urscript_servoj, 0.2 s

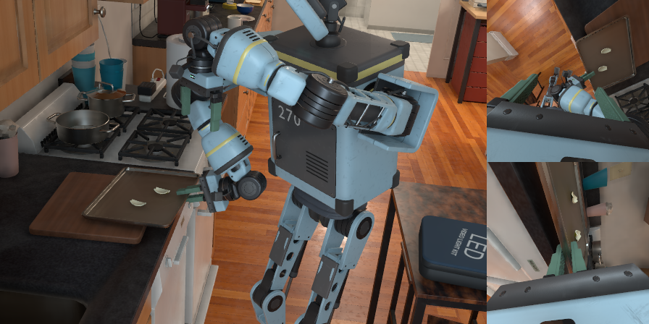R joints 101 -8 -136 102 -116 115 78, 404 -130 36, 59 -74 -32, 20 -25 95, 14. L joints 116 9 -77 76 102 -108 70, 456 15 333, 0 0 -100, 0 -100 0, 110. Torso joints 510. Camera 1245 1122 876, -58 -69 -43, -78 62 6
servoj([1.7632, -0.1428, -2.3684, 1.7800, -2.0225, 2.0023, 1.3654]) # right
rq_move(223) # right
servoj([2.0219, 0.1637, -1.3469, 1.3200, 1.7878, -1.8931, 1.2248]) # left
rq_move(0) # left
set_torso([0.510])

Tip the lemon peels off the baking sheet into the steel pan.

servoj([1.8428, -0.1601, -2.4236, 1.8349, -1.9261, 2.0111, 1.4271]) # right
rq_move(255) # right
servoj([2.0185, 0.1630, -1.3486, 1.3181, 1.7871, -1.8918, 1.2230]) # left
